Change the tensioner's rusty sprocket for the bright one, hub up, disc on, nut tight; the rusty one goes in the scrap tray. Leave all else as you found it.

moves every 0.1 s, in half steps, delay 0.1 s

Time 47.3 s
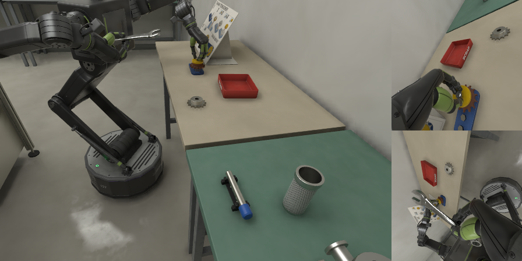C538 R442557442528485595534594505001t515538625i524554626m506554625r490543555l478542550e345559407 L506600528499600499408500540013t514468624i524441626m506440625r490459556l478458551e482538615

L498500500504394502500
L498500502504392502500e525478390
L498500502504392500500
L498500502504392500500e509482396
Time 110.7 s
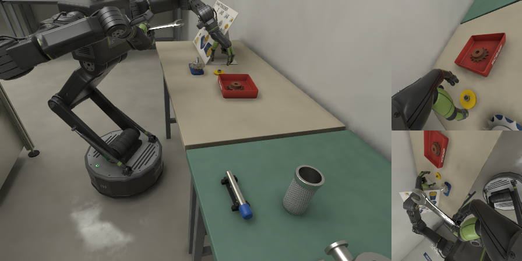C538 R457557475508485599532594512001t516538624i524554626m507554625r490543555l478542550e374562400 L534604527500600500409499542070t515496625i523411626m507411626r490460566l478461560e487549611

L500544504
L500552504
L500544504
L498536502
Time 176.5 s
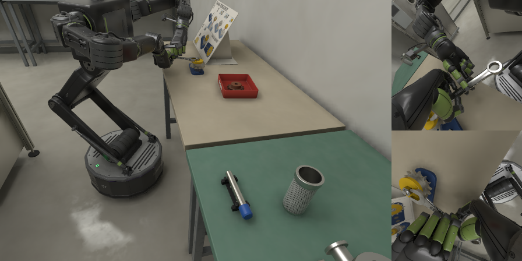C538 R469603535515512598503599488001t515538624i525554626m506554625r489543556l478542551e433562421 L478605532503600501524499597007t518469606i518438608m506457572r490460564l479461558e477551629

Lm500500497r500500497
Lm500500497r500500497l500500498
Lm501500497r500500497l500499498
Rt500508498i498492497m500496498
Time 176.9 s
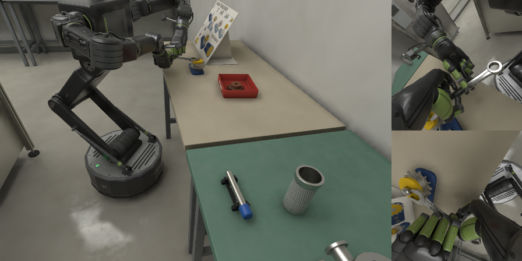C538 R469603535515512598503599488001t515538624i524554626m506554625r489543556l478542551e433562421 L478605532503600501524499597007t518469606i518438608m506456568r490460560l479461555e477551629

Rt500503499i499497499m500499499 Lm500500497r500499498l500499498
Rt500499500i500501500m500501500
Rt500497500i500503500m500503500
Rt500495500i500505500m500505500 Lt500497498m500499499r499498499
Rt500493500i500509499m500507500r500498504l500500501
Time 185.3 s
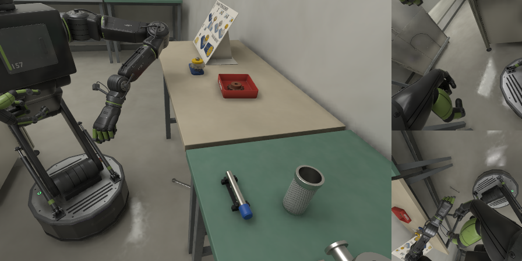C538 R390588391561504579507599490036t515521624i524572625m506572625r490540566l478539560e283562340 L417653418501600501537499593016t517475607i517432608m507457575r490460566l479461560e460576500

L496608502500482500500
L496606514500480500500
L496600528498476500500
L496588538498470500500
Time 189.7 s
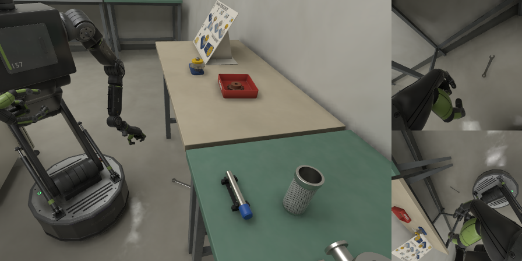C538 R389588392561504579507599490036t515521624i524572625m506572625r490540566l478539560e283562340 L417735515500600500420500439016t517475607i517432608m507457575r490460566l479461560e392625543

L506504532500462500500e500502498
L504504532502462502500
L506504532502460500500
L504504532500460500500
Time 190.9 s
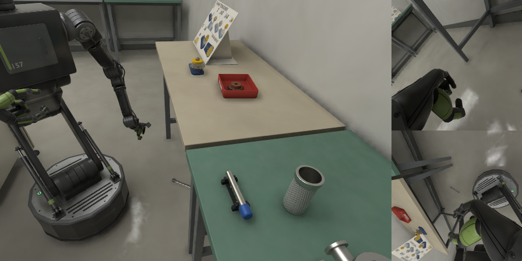C538 R389588392561504579507599490036t515521624i524572625m506572625r490540566l478539560e283562340 L420738535500600499488499401016t517475607i517432608m507457575r490460566l479461560e391627541

hold
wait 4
L502500498
L502500496
hold
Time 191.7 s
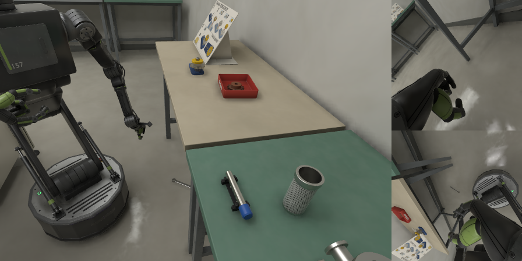C538 R389588392561504579507599490036t515521624i524572625m506572625r490540566l478539560e283562340 L421738535500600499489499401016t517475607i517432608m507457575r490460566l479461560e391627541

L500498500
hold
hold
R500504498 L500502500
R500512498e500512500 L500510500e502512500
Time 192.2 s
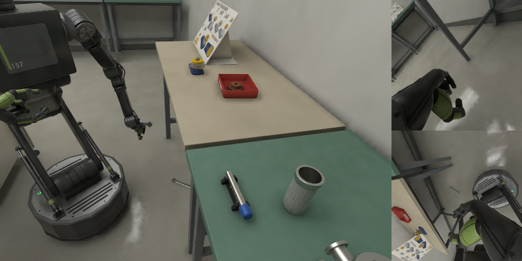C538 R389588392561504579507599490036t515521624i524572625m506572625r490540566l478539560e283562340 L421738535500600499489499401016t517475607i517432608m507457575r490460566l479461560e391627541

R502520500e500522500 L500520498e502522500
R502526500e500530500 L502528500e500530502
R502532500e500536500 L500534500e500536502
R500542498e500542500 L500542500e500542500
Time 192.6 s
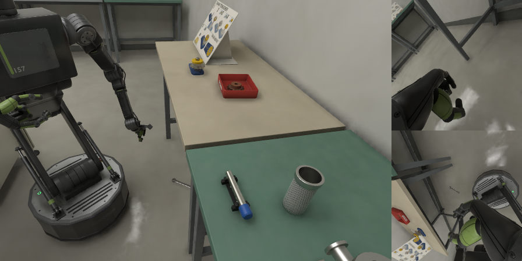C538 R390594392561504579507599490036t515521624i524572625m506572625r490540566l478539560e283568340 L421745534500600499489499401016t517475607i517432608m507457575r490460566l479461560e391633541

R500548498e500544500 L500546500e500546494
R500550498e500544500 L500548500e500546490
R502542500e500540500 L500542498e500542494
R502538500e500538500 L502538500e500540498
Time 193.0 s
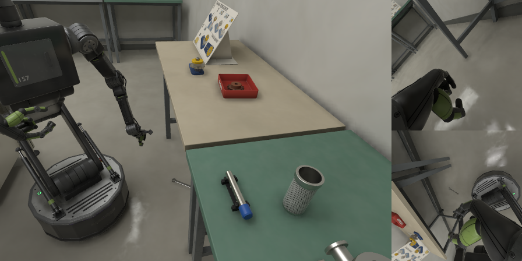C538 R389604392561504579507599490036t515521624i524572625m506572625r490540566l478539560e283577340 L421755534500600499489499401016t517475607i517432608m507457575r490460566l479461560e391643539

R502538500e500538500 L502538500e500540500
R500540500e500540500 L500540500e500542500
R500538498e500540500 L500536498e500540502
R502540498e500540500 L500538500e500540500
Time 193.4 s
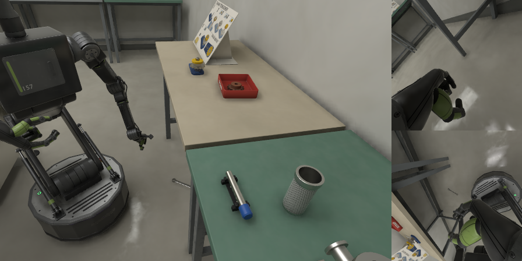C538 R389613392561504579507599490036t515521624i524572625m506572625r490540566l478539560e283586340 L421763534500600499489499401016t517475607i517432608m507457575r490460566l479461560e391651539

R502538498e500540500 L500538500e502540500
R502538500e500540500 L500538500e502540500
R500538500e500538500 L502536500e500540500
R502538500e500538500 L502536500e500540500
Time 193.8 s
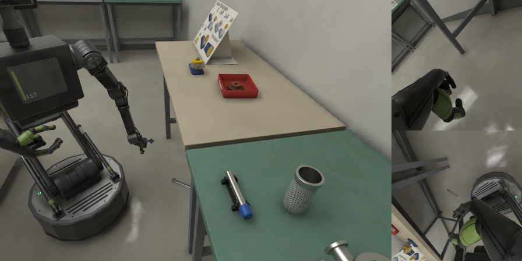C538 R389622392561504579507599490036t515521624i524572625m506572625r490540566l478539560e283594340 L421772535500600499489499401016t517475607i517432608m507457575r490460566l479461560e391660539

R502538498e500540500 L500538500e500540500
R502538498e500538500 L500538500e500540500
R500538498e500538500 L500538500e500540500
R500538498e500540500 L500538500e500540502
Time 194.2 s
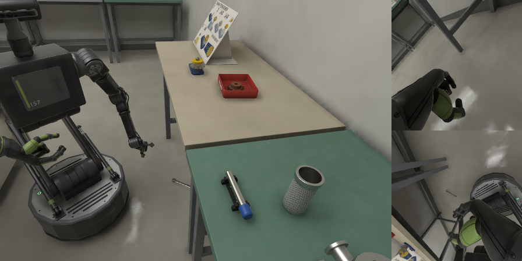C538 R389630392561504579507599490036t515521624i524572625m506572625r490540566l478539560e283603340 L421780534500600499489499401016t517475607i517432608m507457575r490460566l479461560e391668539

R502542500e500542500 L500540500e500542500
R502540500e500540500 L500538500e500540500
R502540500e500540500 L500540500e502542498
R502538498e500540500 L500538498e502540500
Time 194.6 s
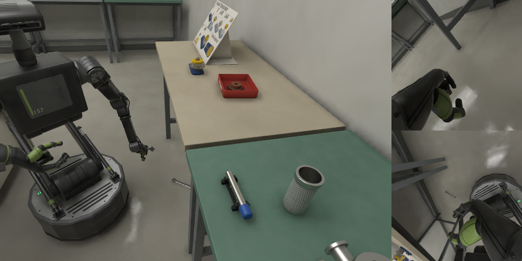C538 R389639392561504579507599490036t515521624i524572625m506572625r490540566l478539560e283612340 L421789535500600499489499401016t517475607i517432608m507457575r490460566l479461560e391677539

R502540498e500540500 L502538498e500540500
R500540498e500540500 L500540500e500542500
R500538500e500540500 L500540500e500542502
R500542500e500542500 L500542500e500544500
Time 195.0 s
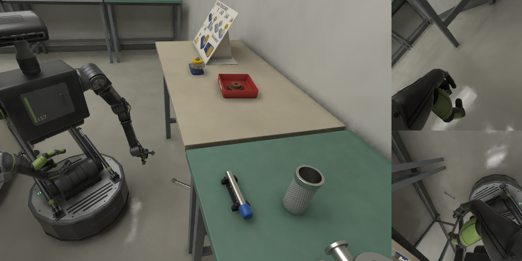C538 R389647392561504579507599490036t515521624i524572625m506572625r490540566l478539560e283620340 L421798534500600499489499401016t517475607i517432608m507457575r490460566l479461560e391686539

R502542498e500544500 L500540500e500542500
R502542498e500542500 L500540500e500542498
R502540498e500540500 L500538500e500540500
R502538500e500538500 L500538500e500540500
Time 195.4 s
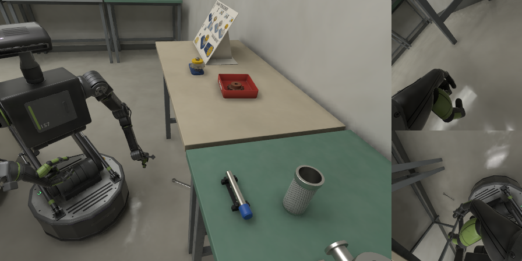C538 R389656392561504579507599490036t515521624i524572625m506572625r490540566l478539560e283629340 L421807534500600499489499401016t517475607i517432608m507457575r490460566l479461560e391695539

R500534500e500538500 L500534500e500538504
R500528500e500536500 L500528500e500534510
R500520498e500528500 L500520500e500526510
R502512498e500516500 L500512500e500516504
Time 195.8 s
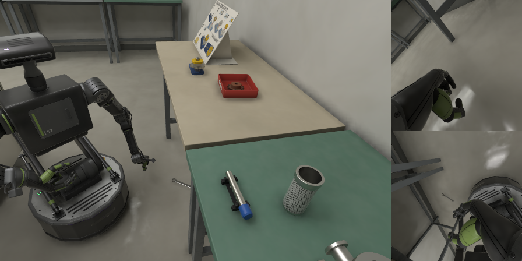C538 R389663392561504579507599490036t515521624i524572625m506572625r490540566l478539560e283637340 L421813534500600499489499401016t517475607i517432608m507457575r490460566l479461560e391702541

hold
hold
hold
L500500500 B502503495
B508512485
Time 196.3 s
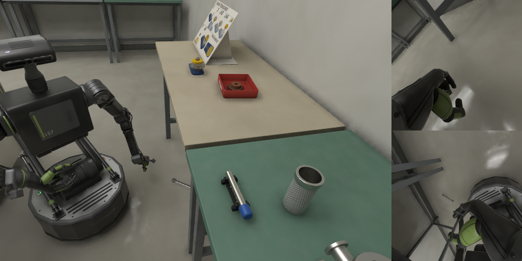C538 R389663392561504579507599490036t515521624i524572625m506572625r490540566l478539560e283637341 L421814534500600499489499401016t517475607i517432608m507457575r490460566l479461560e392702541

B515524472
B522535460
B527544451
B531549444
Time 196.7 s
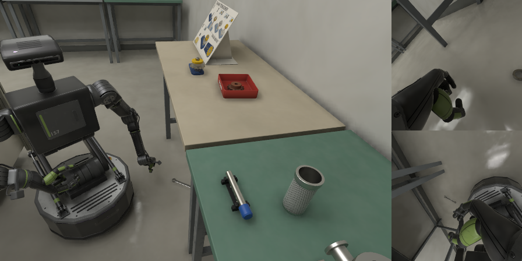C538 R396663390568504573506599489036t515521624i524572625m506572625r490540566l478539560e286637351 L440814530500600499479499402016t517475607i517432608m507457575r490460566l479461560e416703538

B534552440
B535552438
B533549442
B529545448
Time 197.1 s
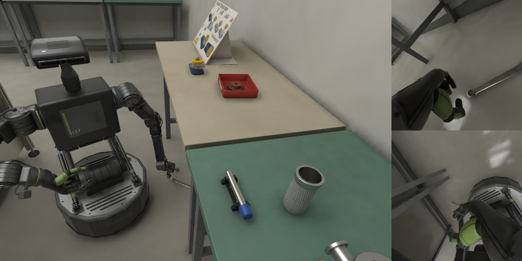C538 R408663387580504560504599488036t515521624i524572625m506572625r490540566l478539560e293637368 L476814516499600499462499407016t517475607i517432608m507457575r490460566l479461560e454702529

B524539456
B518529467
B512518479
hold
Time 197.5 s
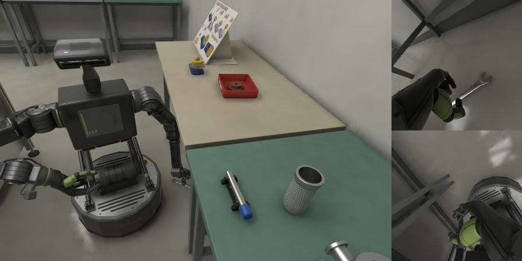C538 R416663383587504550502599487036t515521624i524572625m506572625r490540566l478539560e298637377 L499814503499600499451499413016t517475607i517432608m507457575r490460566l479461560e475702520

hold
hold
hold
hold
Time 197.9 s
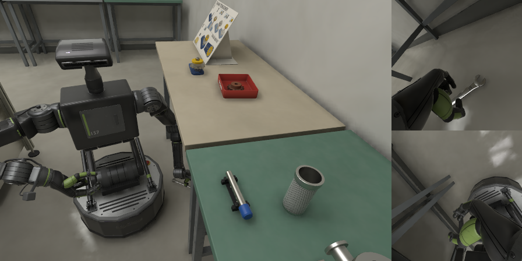C538 R415663383587504549503599488036t515521624i524572625m506572625r490540566l478539560e298637377 L500814502500600499451499413016t517475607i517432608m507457575r490460566l479461560e475702520

hold
hold
L494518512500496500500
L488536524500492500500
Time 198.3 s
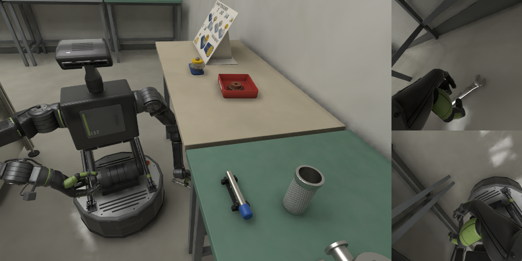C538 R416663383587504549503599488036t515521624i524572625m506572625r490540566l478539560e298637377 L500815503500600499452499412016t517475607i517432608m507457575r490460566l479461560e475703519

L486544530500492500500
L488542530500492500500
L488542526500492500500
L488540522500492500500
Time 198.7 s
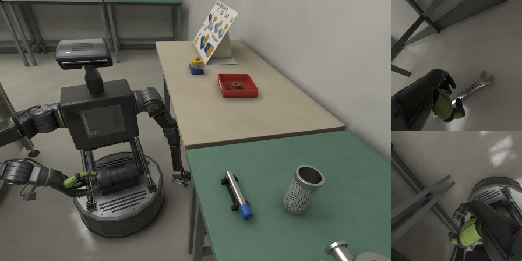C538 R416663383587504549503599488036t515521624i524572625m506572625r490540566l478539560e298637377 L497825509500600499457499410016t517475607i517432608m507457575r490460566l479461560e470708513

L492532514
L498524506
L500522502
L498520500
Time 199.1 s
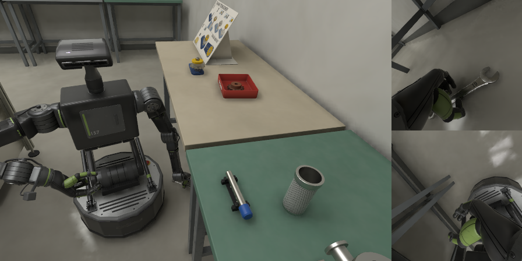C538 R416663383587504549503599488036t515521624i524572625m506572625r490540566l478539560e298637377 L496831511500600499459499409016t517475607i517432608m507457575r490460566l479461560e468711504

L498514500
L498510500
L500508500
L500506500
